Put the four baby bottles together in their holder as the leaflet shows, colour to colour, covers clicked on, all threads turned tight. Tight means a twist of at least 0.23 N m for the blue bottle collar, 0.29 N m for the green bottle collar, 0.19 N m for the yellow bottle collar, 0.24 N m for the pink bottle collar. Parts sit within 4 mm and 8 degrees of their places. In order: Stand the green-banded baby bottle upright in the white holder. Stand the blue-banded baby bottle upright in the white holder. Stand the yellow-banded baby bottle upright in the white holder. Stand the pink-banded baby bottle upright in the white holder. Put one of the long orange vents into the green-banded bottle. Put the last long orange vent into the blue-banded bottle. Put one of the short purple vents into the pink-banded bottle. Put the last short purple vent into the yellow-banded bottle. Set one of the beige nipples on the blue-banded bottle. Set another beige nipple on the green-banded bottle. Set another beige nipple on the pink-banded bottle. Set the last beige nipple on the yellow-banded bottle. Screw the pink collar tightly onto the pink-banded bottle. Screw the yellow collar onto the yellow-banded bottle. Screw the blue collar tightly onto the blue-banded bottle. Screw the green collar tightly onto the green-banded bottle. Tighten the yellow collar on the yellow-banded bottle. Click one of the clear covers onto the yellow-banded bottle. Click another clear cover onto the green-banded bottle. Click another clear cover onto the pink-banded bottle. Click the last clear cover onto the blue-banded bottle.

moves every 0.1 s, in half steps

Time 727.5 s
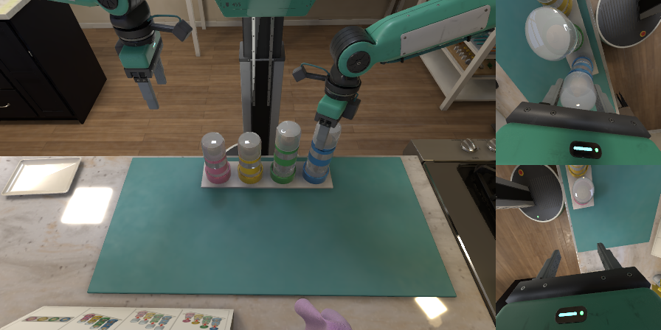C552 R448594375500600500500500400074e362539408 L544624366496600492555509583059e632536382

L501502504512530492500e482490488
Re499496498 L501504504511526495500
L502510503507516496500
L502516503
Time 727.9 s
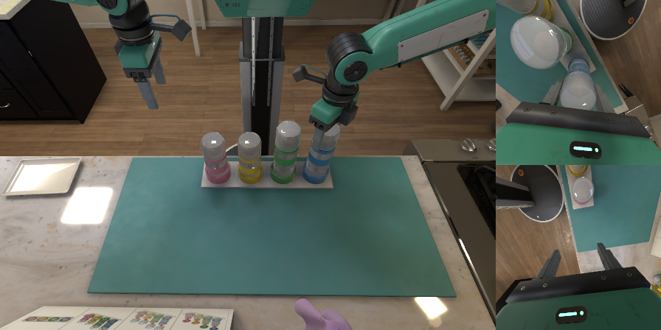C552 R448594374500600500500500400074e361538408 L544625367499600500570501572059e629534380

L502522503500500500500
L502526503
L502526503
L501524502
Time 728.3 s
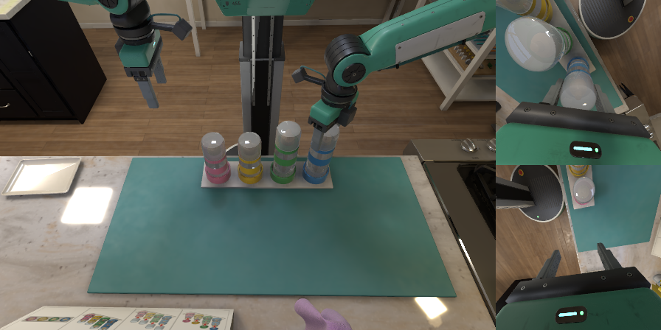C552 R448594375500600500500500400074e362538408 L544626367500600500570501571059e629535380

L503510501
L504496502
L502480503
L501468504
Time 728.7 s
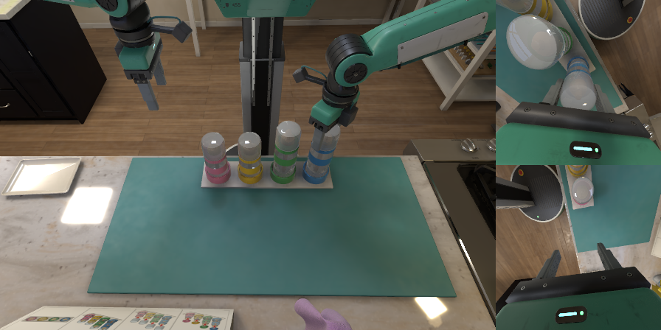C552 R448595374500600501500501400074e362538408 L545624367499600500570500572059e629534380

L501474504
hold
hold
L501500502
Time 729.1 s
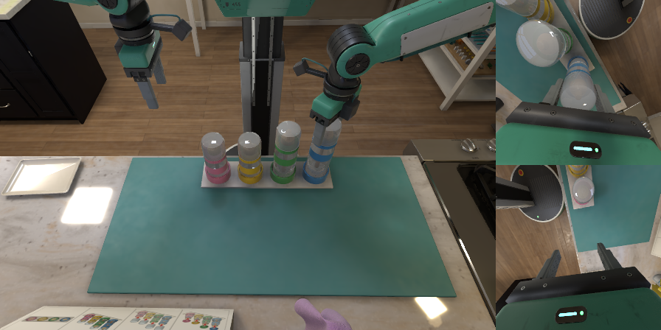C552 R448594375500600500500500400074e361538408 L544621367499600500570501572059e630532381

hold
hold
hold
L501506504
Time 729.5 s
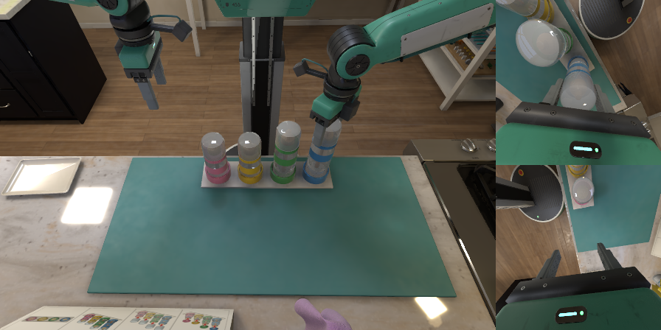C552 R448594374500600500500500400074e362538408 L544621367499600500570500572059e630532381

L501514502
L501518502
L501516502
L501510502
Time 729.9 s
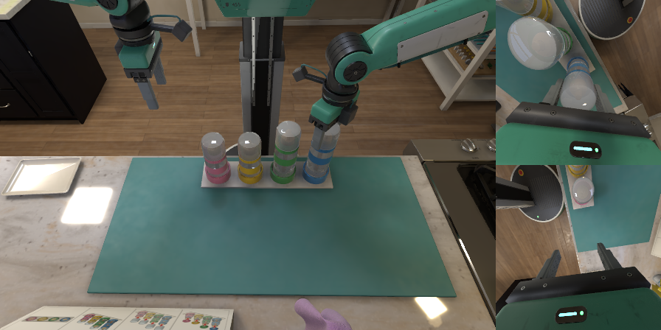C552 R448594374500600500500500400074e362538408 L544625367499600500570500572059e629535380

L501502502500500500515
hold
hold
hold
L499496503
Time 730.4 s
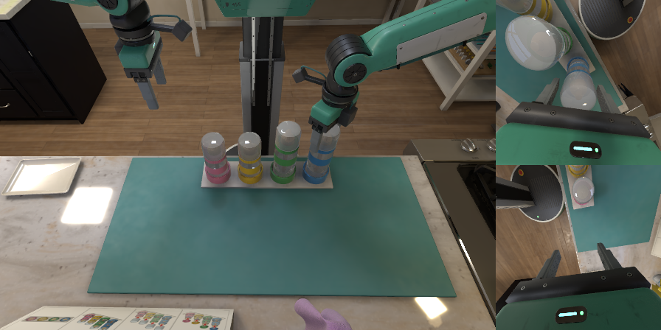C552 R448594375500600500500500400074e362538408 L545625367499600500570500572074e629535380

L501478504
L502456503e506474506
L505432504498496501500e513460513
L511420505500492500500e519456518
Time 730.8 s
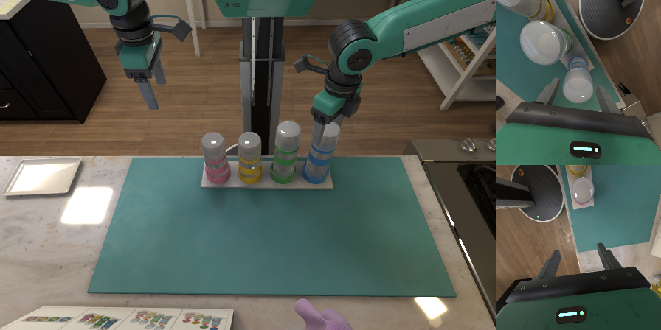C552 R448595374500600500500500400074e362538408 L545617367499600500569501572074e631530382

L522430507500482500500e526464524
L532450512500472500500
L539464512500464500500
L541474514502464499500
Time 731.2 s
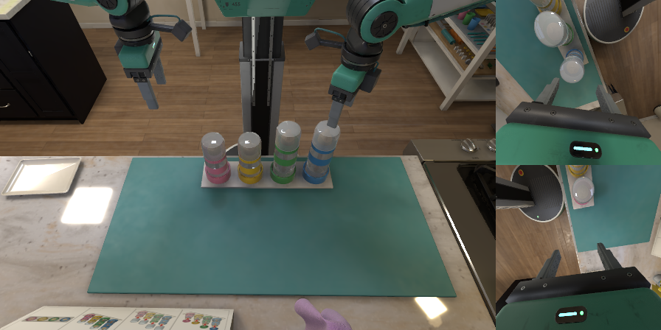C552 R448594375500600500500500400074e361538408 L551605369499600499554501584074e638524388

L542476513502464499500
L541476514500462500500
L541476514500462500500
L541476514501464497500
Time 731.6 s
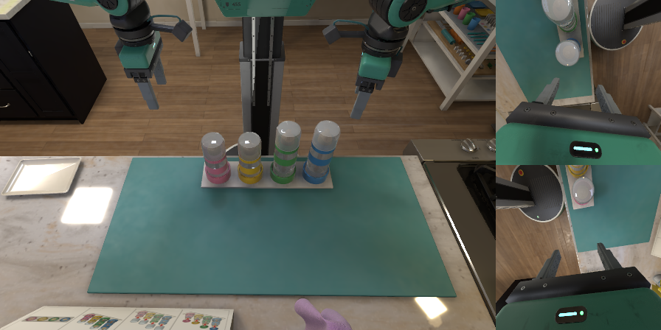C552 R448594374500600500500500400074e362538408 L559600372499600500528500596074e646523397

L541476514501464497500e529490536
L537476512500466500500e527490537
L528482510500472500500
L520488508500482500500
